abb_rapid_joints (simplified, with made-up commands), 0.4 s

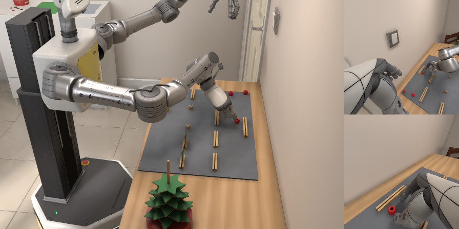R joints 85 33 -67 84 -137 98 -45, 740 -40 52, 44 23 -87, 46 -89 0, 17, tips 15 28 134, 16 74 135, 7 47 80, -11 44 71. L joints 77 66 -18 81 106 -100 20, 639 332 349, -22 -37 -90, -86 52 0, 104, tips 9 10 133, 25 -112 135, 6 -113 135, -11 -113 131. Torso joints 530. Base. Camera 749 -1334 893, -16 82 -55, 98 19 -1
T_ROB_R: MoveAbsJ [84.9,33.0,-66.7,84.3,-137.2,98.4,-45.2], v10, fine, tool0;
T_ROB_R: g_MoveTo 17.1;
T_ROB_R: Set_thumb [14.8,27.6,134.0];
T_ROB_R: Set_index [16.1,74.3,135.0];
T_ROB_R: Set_middle [7.1,47.4,79.7];
T_ROB_R: Set_ring [-10.7,43.7,71.3];
T_ROB_L: MoveAbsJ [76.8,66.2,-18.1,81.2,106.2,-100.0,19.6], v10, fine, tool0;
T_ROB_L: g_MoveTo 103.7;
T_ROB_L: Set_thumb [8.8,9.9,133.1];
T_ROB_L: Set_index [24.9,-112.5,134.8];
T_ROB_L: Set_middle [6.5,-112.6,135.3];
T_ROB_L: Set_ring [-11.3,-113.2,131.3];
Set_torso [530.2];
Set_base [0.0,0.0,0.0];

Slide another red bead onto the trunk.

T_ROB_R: MoveAbsJ [84.8,33.2,-66.7,84.5,-137.2,98.3,-45.2], v10, fine, tool0;
T_ROB_R: g_MoveTo 16.9;
T_ROB_R: Set_thumb [14.1,27.6,134.0];
T_ROB_R: Set_index [15.9,74.5,135.0];
T_ROB_R: Set_middle [7.0,47.4,78.9];
T_ROB_R: Set_ring [-10.7,43.7,71.4];
